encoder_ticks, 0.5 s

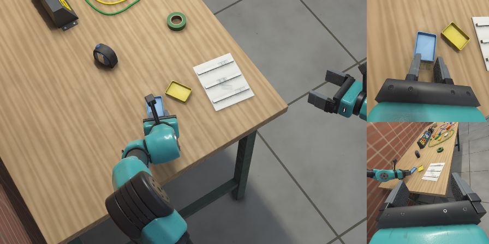R joints 25 21 130 121 54 23, 535 -273 201, 88 44 -17, 39 -88 -26, 94. L joints 4 52 97 159 16 -11, 755 110 28, 72 -29 -63, -37 -93 0, 31. Camera 0 426 1617, 40 -21 -89, -50 -87 -2
2331,2283,3526,3424,2662,2304,94,2090,2640,3153,3854,2232,1920,31

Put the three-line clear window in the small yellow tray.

2331,2283,3526,3424,2662,2304,94,2061,2640,3059,3416,2269,2323,27
